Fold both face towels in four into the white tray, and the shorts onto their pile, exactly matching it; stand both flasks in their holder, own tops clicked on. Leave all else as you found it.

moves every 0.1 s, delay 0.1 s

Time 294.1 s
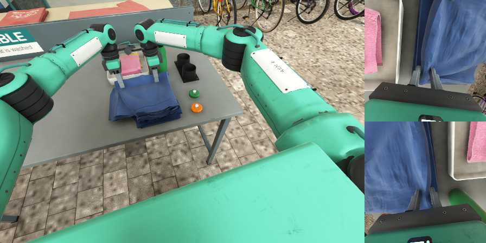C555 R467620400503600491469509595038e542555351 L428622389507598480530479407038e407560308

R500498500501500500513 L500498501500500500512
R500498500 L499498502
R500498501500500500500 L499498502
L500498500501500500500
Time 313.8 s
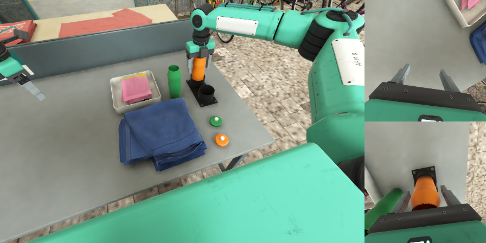C555 R519608402501600500595500533082e593544346 L375589343500600500584500446081e347544254

hold
R500498499
R500491499
R500482499
R500472499
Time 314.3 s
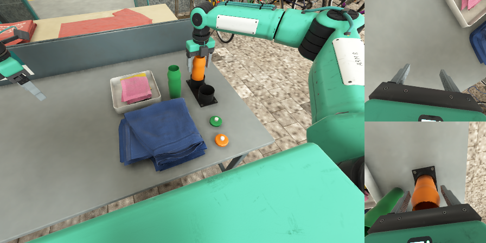C555 R519604402500600500595500533082e593543346 L375589343500600500584500446081e347544254

R501467499
R501467499501500501500
R500472499e498487499
R500479499
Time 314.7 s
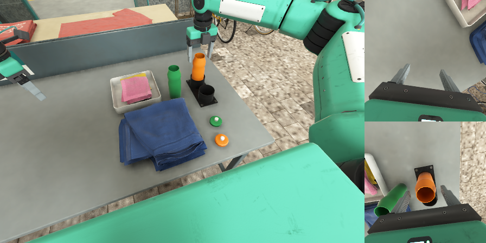C555 R519591402500600501594500533082e594538345 L375589343500600500584500446081e347544254

R500485500
R500492499
hold
R501499499
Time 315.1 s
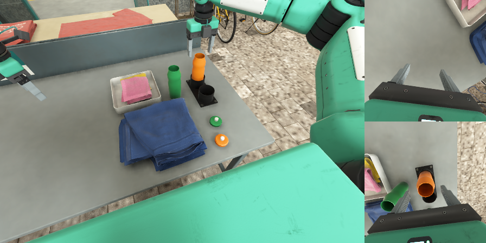C555 R519588403500600500594500533082e593536345 L375590343500600500584500446081e347544254

hold
R500499498
R494497494
R487495489
R480494483
R475494479
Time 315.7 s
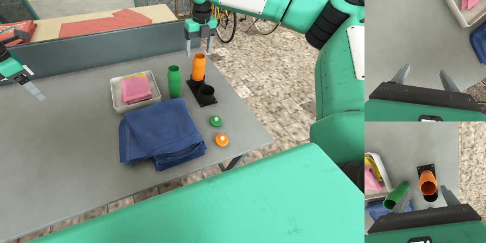C555 R515587400500600500594500533082e591535346 L375590343500600500584500446081e347544254

R473496477500501499500
R472498478e481495505
R472501479499500500500e480496505
R472503479
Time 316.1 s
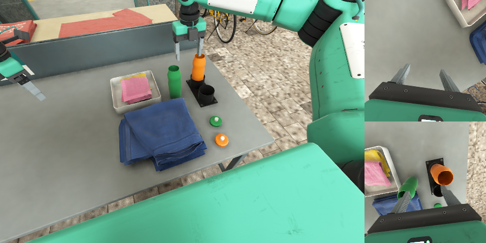C555 R503585391501600500595499532082e585533347 L375590343500600500584500446081e347544254

R476505482
R480505485
R485505488
R489504491
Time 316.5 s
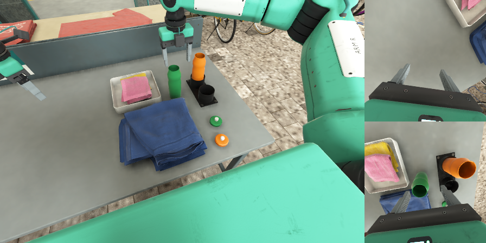C555 R493587384501600500595500532082e579534349 L375589343500600500584500446081e348544254

R495502495
hold
hold
hold
hold
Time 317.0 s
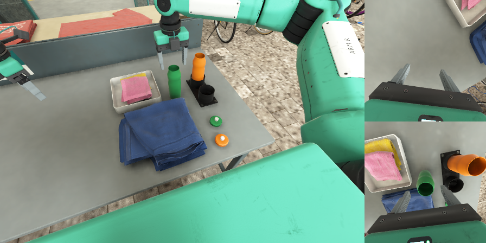C555 R491588382500600499595500532082e578534349 L375589343500600500584500446081e347544254

R501505500
R501512500501500500500
R502520499e501508501
R502524499e499511502
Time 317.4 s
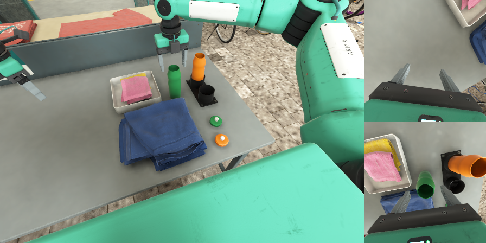C555 R491593382501600500595499532082e578536350 L375589343500600500584500446081e348544254

R502526499500499501500e500513502
R501525499e498511502
R501522499e497511502
R501519499
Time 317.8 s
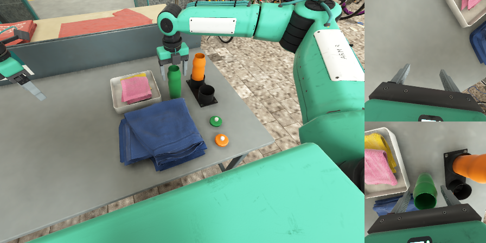C555 R491604382500600500594500533082e579541350 L375590343500600500584500446081e347544254

R501514499
R501510499
hold
hold
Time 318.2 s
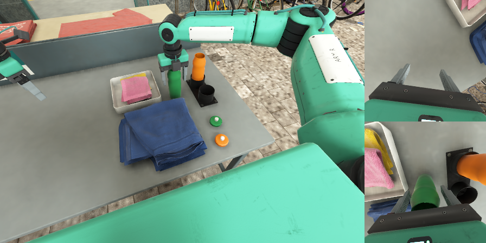C555 R491609382500600500594500533082e579543350 L375589343500600500584500446081e347544254

hold
R501499499500500500497
hold
R501499499500500500497
hold
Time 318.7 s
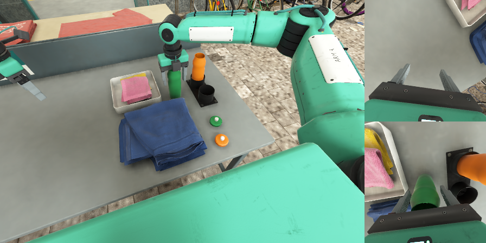C555 R491609382500600500594500533076e579543350 L375589343500600500584500446081e348544254

R500499499500500500497
hold
R501500500500500500497
hold
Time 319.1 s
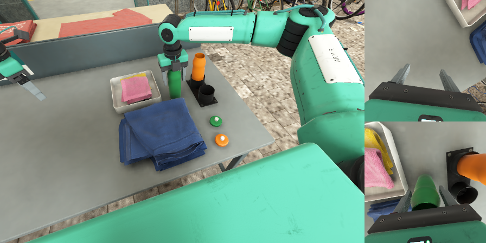C555 R491609382500600500594500533070e578543350 L375589343500600500584500446081e348544254

R501499499501500500497
hold
R501499499500500500497
hold
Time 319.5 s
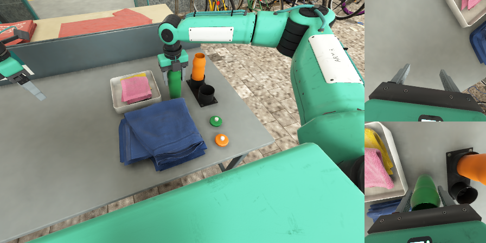C555 R491609382500600501594500533064e578543350 L375589343500600500584500446081e348544254

R501499499500500500497
R500499499
R500499499500500501497
hold
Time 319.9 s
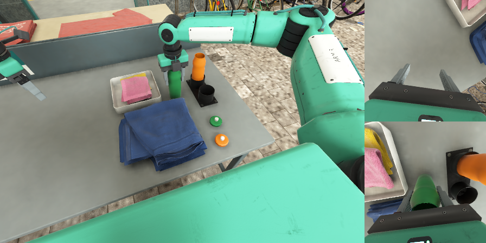C555 R491609382500600501594500533059e578543350 L375589343500600500584500446081e347544254

R501499500500500500497
hold
R501499499
hold
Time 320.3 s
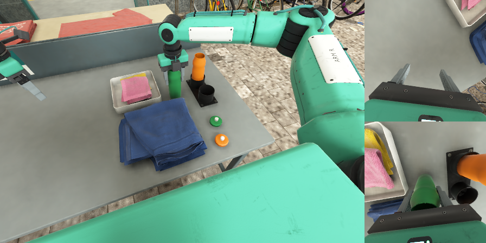C555 R491609382500600500594500533059e578543350 L375589343500600500584500446081e348544254

hold
hold
R501489499
R501479499500501500500
R501470499
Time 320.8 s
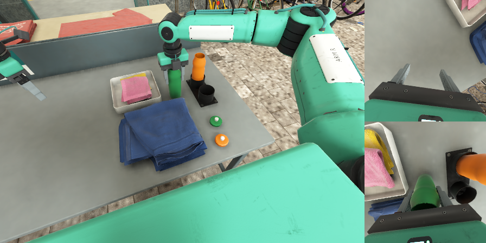C555 R491605382500600500595500533059e579542350 L375589343500600500584500446081e347544254

R503467499e500484498
R511468497
R519472495
R528482493
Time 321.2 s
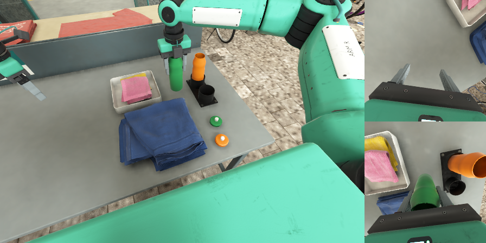C555 R495592381500600501595500532059e583536348 L375590343500600500584500446081e348544254

R534490492
R536496493
R535499494
R536500496e529501488
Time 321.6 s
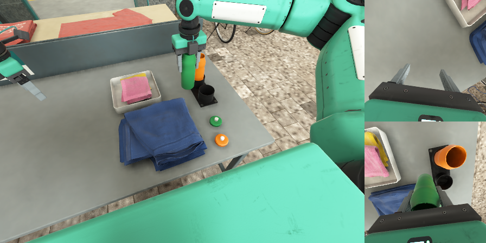C555 R509590379500600501595500532059e596536344 L375589343500600500584500446081e347544254

R536500497
R533500497
R529501498
R522501499
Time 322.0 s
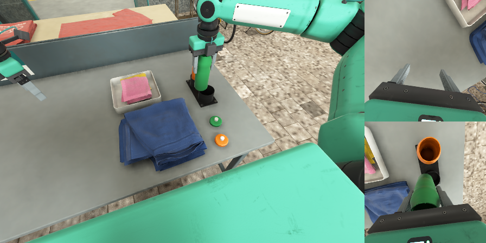C555 R523591378500600501595500532059e608537338 L375590343500600500584500446081e347544254

R516501499
R508500499
hold
hold
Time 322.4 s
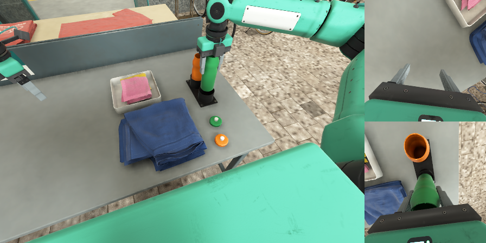C555 R527591378500600501595500532059e611538336 L375590343500600500584500446081e347544254

R502499499499500500500
R504500499
R506503499
R505506499
R503509499
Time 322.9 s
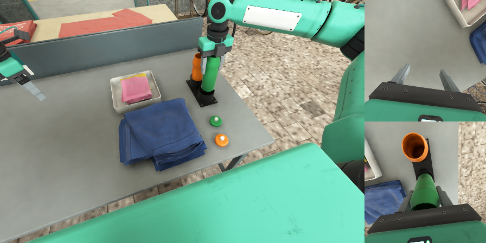C555 R529592378500600500595500532059e613539336 L375590343500600500584500446081e347544254

R501511499
R501514499
R501517499e498505502
R502519498e497503502
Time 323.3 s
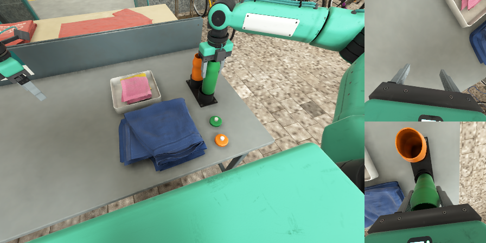C555 R529598378499600500595501532059e613541336 L375590343500600500584500446081e347544254

R503519499
R502515499
R502511499
R503506499
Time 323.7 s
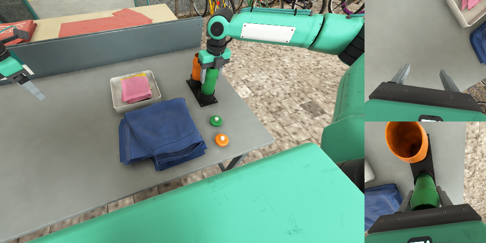C555 R529605378499600500595501532059e613542336 L375589343500600500584500446081e347544254

hold
R503500499
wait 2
R503501499
R503502499
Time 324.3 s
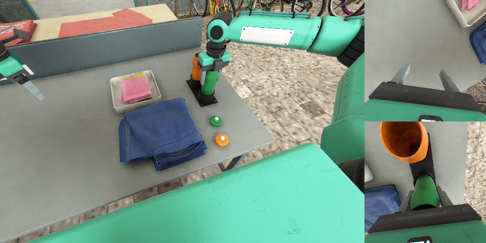C555 R529606378499600500595501532059e613543336 L375589343500600500584500446081e348544254

R504503499
R504503499500500498500
R504504499
R502498499500500499500
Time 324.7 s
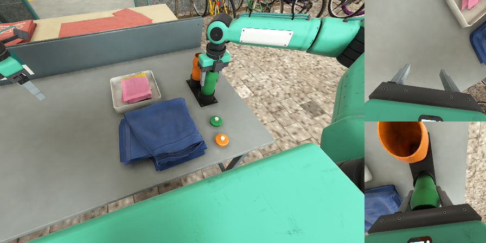C555 R529607378499600500595501533059e613543336 L375589343500600500584500446081e348544254

hold
hold
hold
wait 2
R502499500499500497500
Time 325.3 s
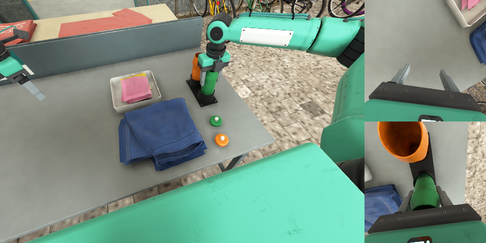C555 R529606378499600500595501533059e613543336 L375589343500600500584500446081e347544254

R501499501
R500499502
R499498501501500498500
hold
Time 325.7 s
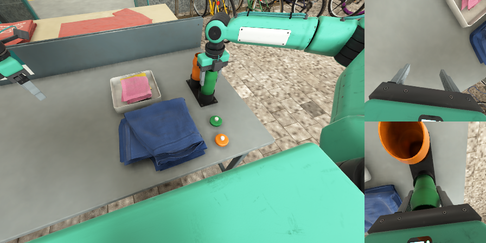C555 R529606378501600499595500533059e611543337 L375589343500600500584500446081e347544254

hold
R501499500
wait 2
R501500500
R501502500
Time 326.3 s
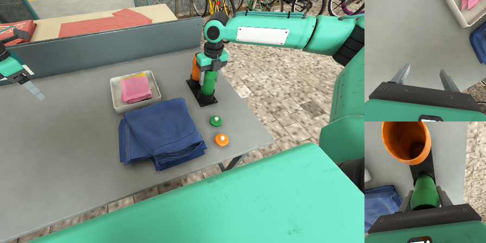C555 R528606379502600499594499533059e611543337 L375589343500600500584500446081e347544254

R501502500501500500500
R501502500
R500502500
R500502499501500500500
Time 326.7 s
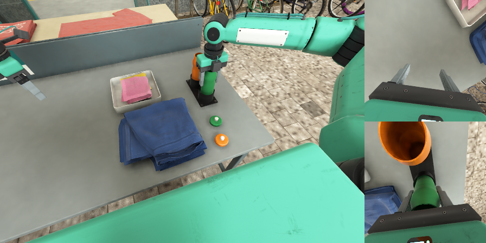C555 R528607379501600499594499533059e611543337 L375589343500600500584500446081e347544254

R501499499500500500500
hold
hold
R500499499501500500500
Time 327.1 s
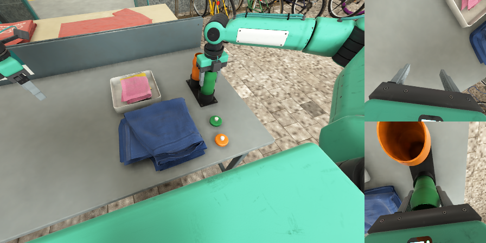C555 R528607379501600499594499533059e611543337 L375589343500600500584500446081e347544254

hold
hold
R500499499501500500523
hold
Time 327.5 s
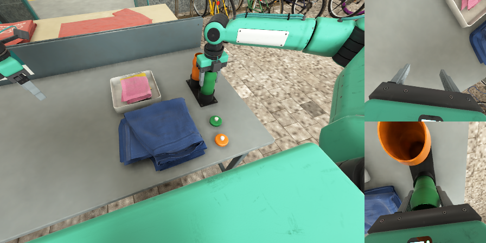C555 R528607379501600500594499533069e611543337 L375589343500600500584500446081e347544254

hold
hold
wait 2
R501491499
R500481500
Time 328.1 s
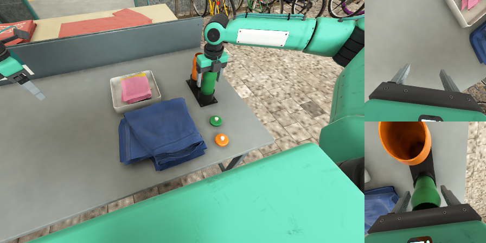C555 R528606379501600500594499533082e611543337 L375589343500600500584500446081e347544254

R500471500
R500467499
R500467499
R500472499499501501500
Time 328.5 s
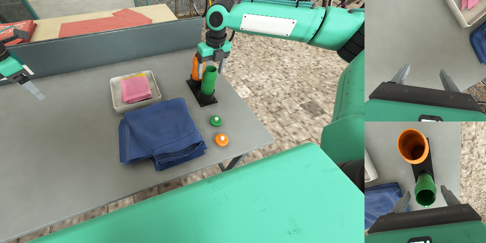C555 R528594379501600500594499533082e611539336 L375589343500600500584500446081e347544254

R501478500
R501485499500500500500e496492501
R500492499
hold
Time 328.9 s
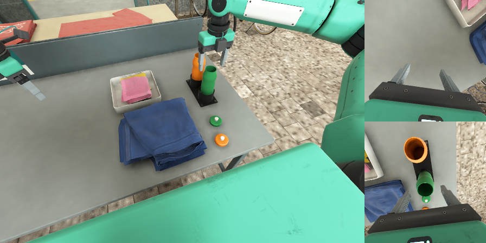C555 R528587379500600500595500532082e611536336 L375589343500600500584500446081e347544254

hold
hold
R503499489
R505499477500500500497
R507499465
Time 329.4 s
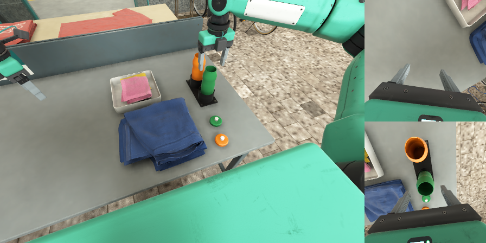C555 R529587376500600500595500532082e614536334 L375589343500600500584500446081e347544254

R508499458500500500497
R509499455e517500487
R509501456e517501487
R508506456e515502488
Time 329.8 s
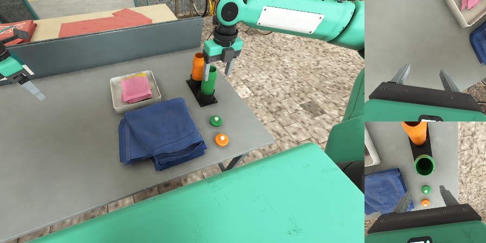C555 R532587359500600501595500532076e621537329 L375589343500600500584500446081e347544254

R507511456
R507517456
R506521458499500501497
R506525459499500501497
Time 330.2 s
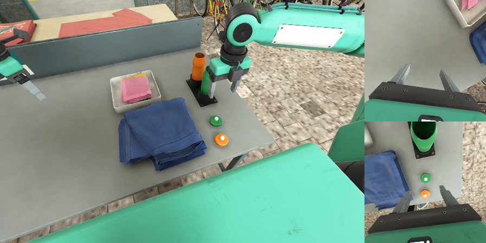C555 R535593341500600501595499532075e627540324 L375589343500600500584500446081e347544254

R506526463
R505528468
R504531472e501509499
R504531477
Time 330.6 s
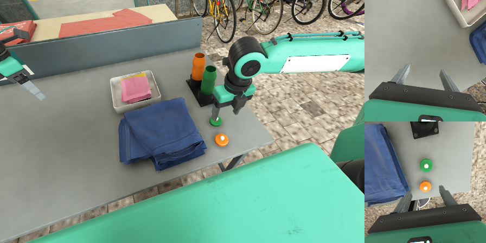C555 R537605326500600500595500532073e630545322 L375589343500600500584500446081e347543254

R503528482
R502523487
R501516492
R501508496
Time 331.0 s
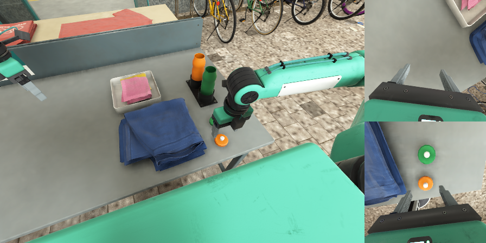C555 R538617320500600500595500532073e630549322 L375590343500600500584500446081e347544254

hold
hold
hold
R501504499
R501509499
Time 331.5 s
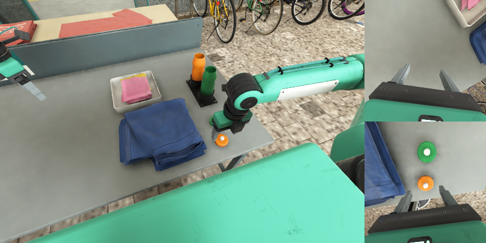C555 R538619319500600500595500532073e630550322 L375590343500600500584500446081e347544254

R501514499500499500500
R500516499
R501515499
R501513499
